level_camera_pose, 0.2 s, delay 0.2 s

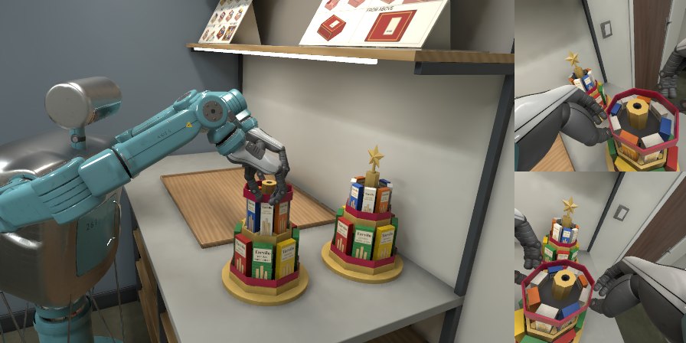R 28 312 758, 9 96 25, 96 -2 -29, 15, tips 14 33 124, 21 63 125, 4 63 125. L 43 322 891, 2 91 -42, -100 -1 -7, 18, tips 15 -30 124, 21 -63 125, 4 -63 126. Base. Camera 568, 1 32 95, 100 -3 0
R507578440509596525596498471015t500500500i500500500m500500500 L511581473502591458400499493018t500500500i500500500m500500500 B500500500

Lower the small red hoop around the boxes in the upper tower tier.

R507582440510594532596499471016t501499501i500499500m500499500 L511582473502594465400500493018t503500500m500499500
